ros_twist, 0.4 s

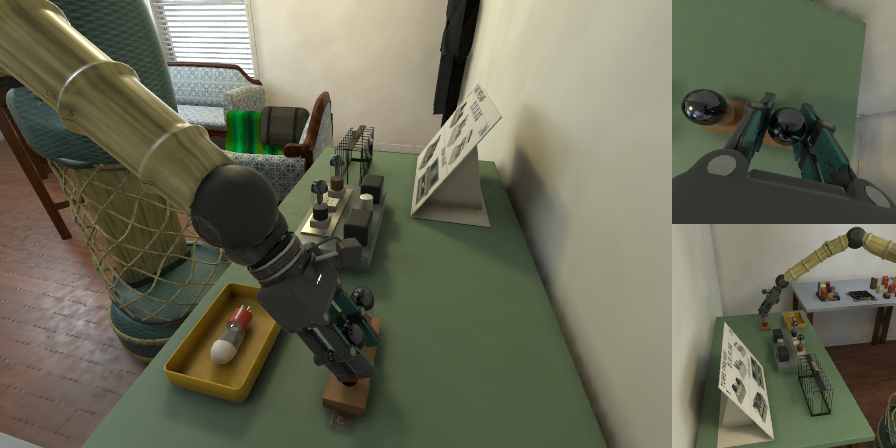R 1073 -253 83, 53 20 -83, 34 -94 -1, 33. Camera 1201 -476 440, -48 69 -54, 82 57 0

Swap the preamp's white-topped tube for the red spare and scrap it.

twist: {linear: {x: -0.064, y: 0.054, z: 0.152}, angular: {x: 0.00, y: 0.00, z: 0.00}}
gripper: {position: 0.000}
